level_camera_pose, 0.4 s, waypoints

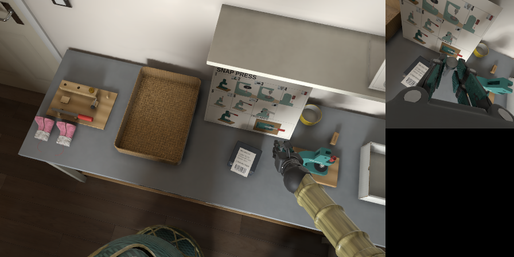R 347 1096 336, 5 74 67, 100 1 -8, 24. Base. Camera 1370, 1 94 35, 100 -1 0
R587774334505574567600501492024 B500500500

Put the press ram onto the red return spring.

R586774334505575566600501492013 B500500435
